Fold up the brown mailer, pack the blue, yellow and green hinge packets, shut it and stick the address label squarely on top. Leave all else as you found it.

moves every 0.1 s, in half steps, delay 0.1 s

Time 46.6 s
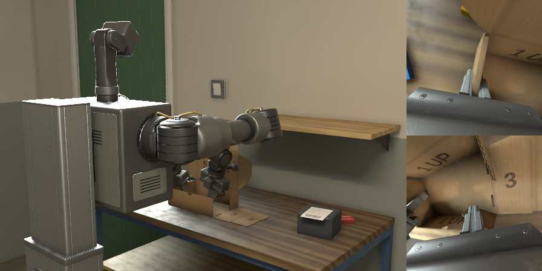C509 R502630689486592536571534438000e545546618 L478637732530589535575501434010e407541724

Re493494507
hold
hold
R509468508501500499500
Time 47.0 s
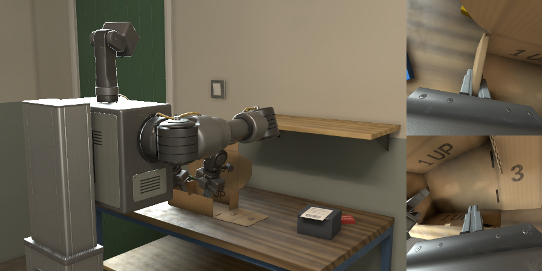C509 R500630689486592536571534438000e544545618 L478637732530589535575501434010e407541724

R523434511501502496500
R549432495500502492500
R574456474494502489500
R594484457491502486500
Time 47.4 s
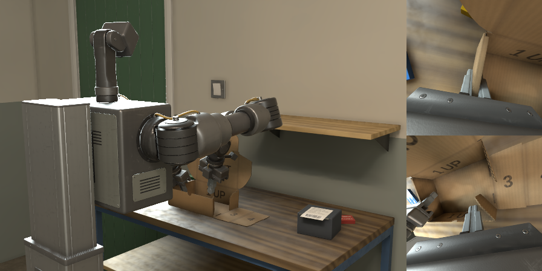C509 R509618687492593535572530437000e548535614 L478637732530589535575500434010e407541724

R601502447487500485500
R604516444484500482500e529480467
R604524444481500482500e525480468
R599538446480500483500
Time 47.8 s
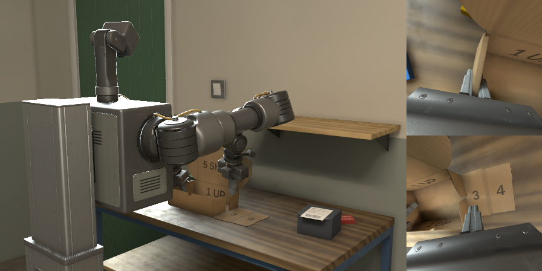C509 R530619675503596526575515435000e554531607 L478637732530589535575501434010e407541724

R596550446478500482500
R591560449477500481500
R578566456477500483500
R550572474483500489500
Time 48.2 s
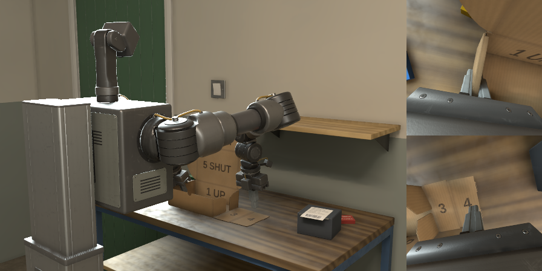C509 R548631663515598511575496434000e556535606 L478637732530589535575501434010e407541724

R521568492491500495500
R503548506
R496522510
R489508514
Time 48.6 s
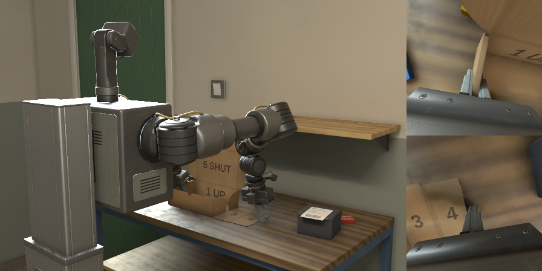C509 R551640662518598507575491435000e555541608 L478637732530589535575501434010e407541724

R486504517
R489502514
R496500510
R496498510 L504526504
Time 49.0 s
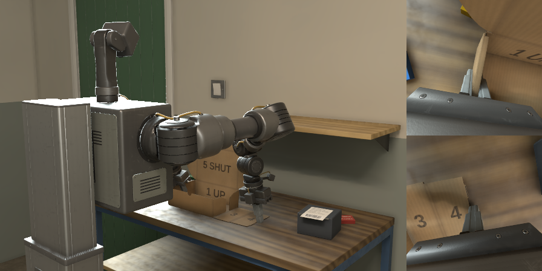C509 R549640663518598507575491434000e553542610 L478637732530589535575501434010e407541724

R496494510
R495490509504500504500
R493486510509500511500
R490480513517500519500
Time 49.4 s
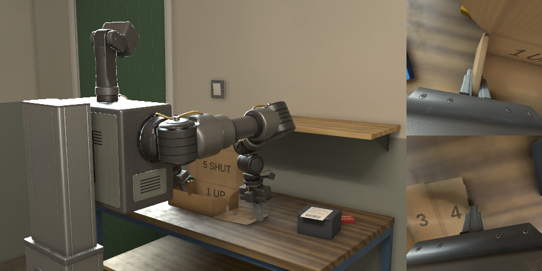C509 R549638663516598509575494434000e555540608 L478637732530589535575501434010e407541724

R486472517522498526500
R482468522526498531500
R479470524528500532500e544498434
R477474527528500532500e537508438
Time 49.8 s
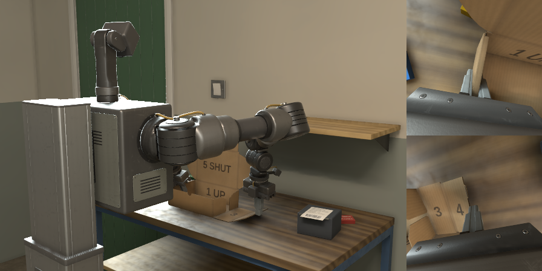C509 R547632665498597525574519435000e565539595 L478637732530589535575501434010e407541724

R472476529526498531500
R470480532526498531500
R470484532525500529500
R468486533517500519500
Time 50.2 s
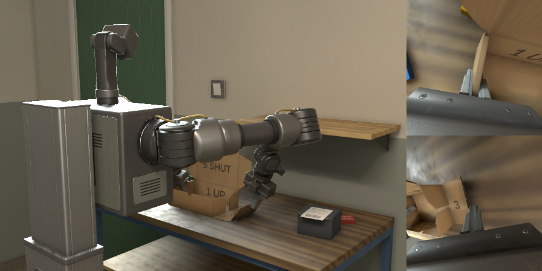C509 R542627670478588542567545441000e570544585 L478637732530589535575501434010e407542724

R468490533509500511500
R477494527
hold
hold
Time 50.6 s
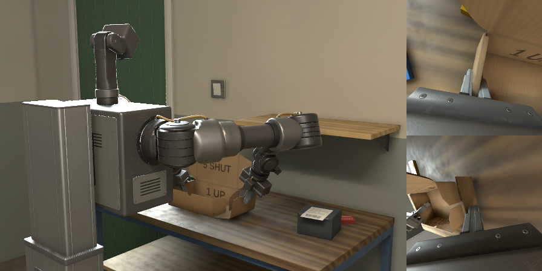C509 R537625674474585545565550443000e570545586 L478637732530589535575501434010e407542724

hold
R524488487507502504500
R546476469516504510500
R559492456517504514500
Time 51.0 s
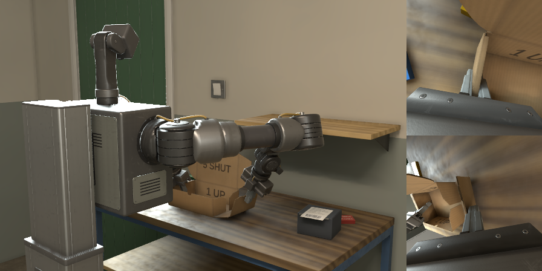C509 R541622670473582550563555445000e573546578 L478637733530589535575500434010e407542724

R557522455514500514500
R547544465513500512500
R532554478509500511500
R514562494506500508500
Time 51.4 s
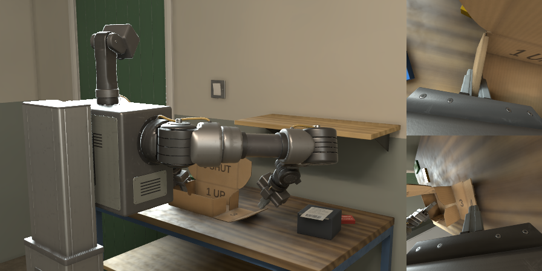C509 R551629662466574558557565450000e577555564 L478637732530589535575501434010e407542724

R495560511506500506500
R474538527506500506500
R461510540504500507500e491518530
R456492546e491500536
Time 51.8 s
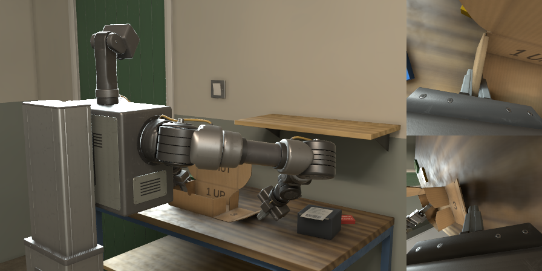C509 R547636666462570561554570453000e575562567 L478637732530589535575501434010e407542724

R454484545e491494538
R460472539e494484530
R464462535497500497500
R461456538496500493500
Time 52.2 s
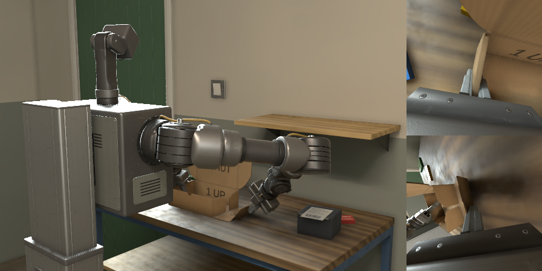C509 R539630673463570560554569453000e574558574 L478637732530589535575501434010e407542724

R465456536491500489500
R467460535487500488500
R465466536486500486500
R461472540488500486500
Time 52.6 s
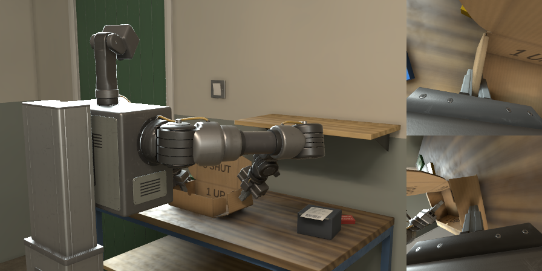C509 R531621679469578555560561448000e570549585 L478637732530589535575501434010e407542724

R460480542488500486510
R461488540487500485500
R465496536486500483532
R479502524488502483500
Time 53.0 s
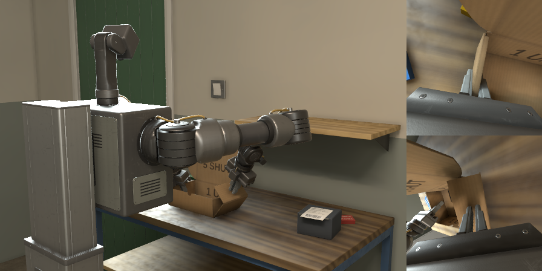C509 R523617686478585548566549443021e562542599 L478637732530589535575501434010e407542724

R490506513490502482533
R497512509488502480500
R496514510488502480513
R490520519487502482500
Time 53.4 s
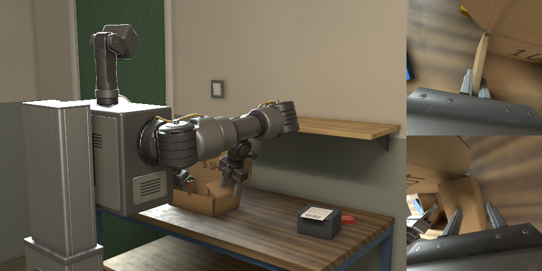C509 R521618688491590542571536439059e555538607 L478637732530589535575501434010e407542724

R488526527486500483491
R485530533487500485500
R491532533491502483478
R505540527495504476500
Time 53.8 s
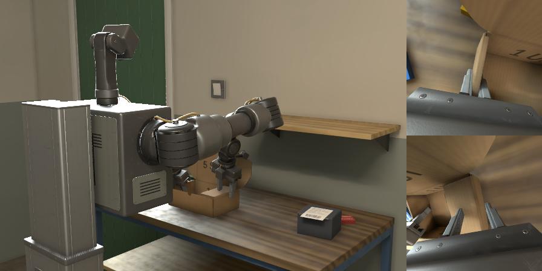C509 R518623693501594535574523436037e543538618 L478637732530589535575501434010e407542724

R520546517497504469484e451510536
R524544507504504465500e458506529
R520540502509502462483e462514528
R518536495506502470500e475516517
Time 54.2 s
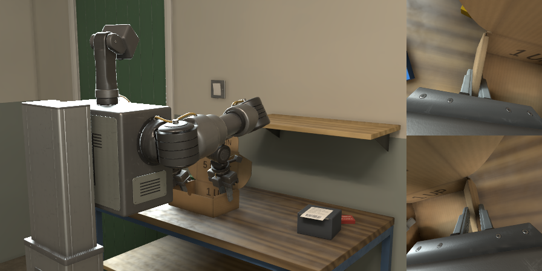C509 R521630694525590537575506435015e535539625 L478637733530589535575501434010e407542724

R520536494500502483500
R518544495
R515544495
R514540497496500499500
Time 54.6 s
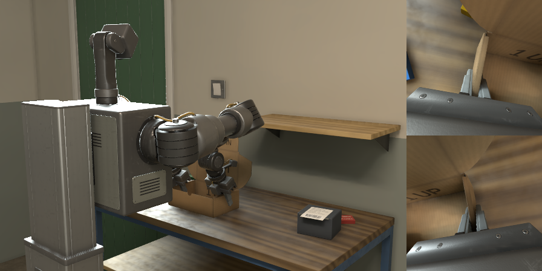C509 R522635694531587538575501434010e532542627 L478637733530589535575500434010e407542724

R513540495
R515544495
R515550495
R516546498
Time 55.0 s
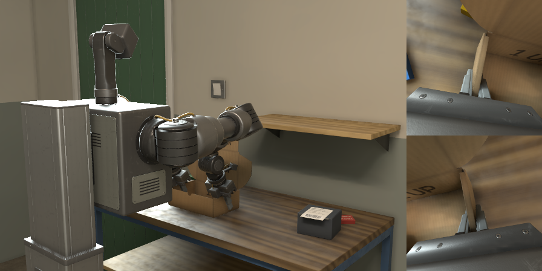C509 R522637694530589535575500434010e531544627 L478637733530589534575500434010e407542724

hold
hold
R517540500507500493497
hold
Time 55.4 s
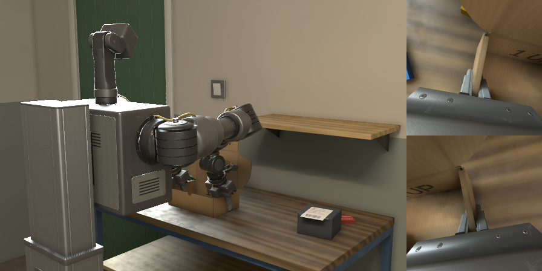C509 R521638693529590533575500434010e531545627 L478637732530589535575500434010e407542724

R518538501 L504524504
R516530501 L504520504
R511520503 L504514504
R507510501 L504508504
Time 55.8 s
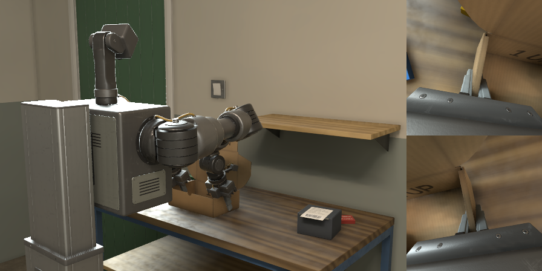C509 R521638693529590533575500434009e531544627 L478637732530589535575500434010e407542724

R504502501 L507504504
R508500497 L511504500
R517502491 L518504493
R531504480 L529506478
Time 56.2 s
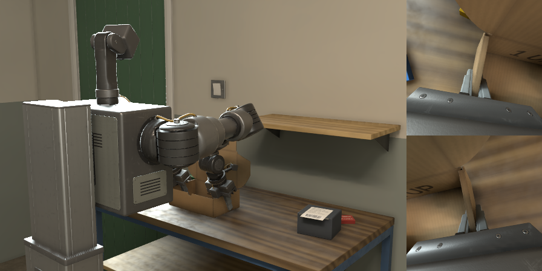C509 R523637692531589534575500434009e532544626 L480636732532588536574501433010e408541724

R542506468 L540508467
R549506461 L546508461
R549506461 L549510461
R549506461 L547510462
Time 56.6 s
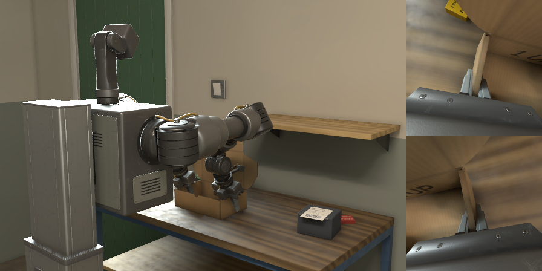C509 R531637685531588535575500433009e541542621 L487636725531588536574501433010e417542721

R547506462e542490465 L546510461
R547508462 L546510461
R549508461 L546510461e556506476
R549508461 L546510461
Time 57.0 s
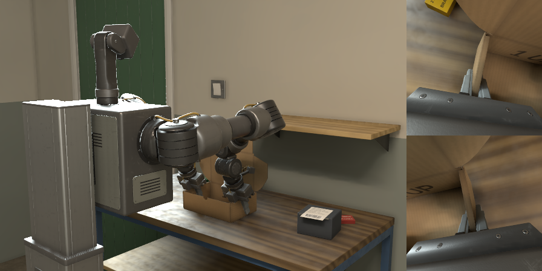C509 R539637677531588535575500433009e549540614 L496636717531588536575501433010e428543716

R546508464 L544510462
R538506472 L536508471
R525506483 L525508483
R515506493 L514508491
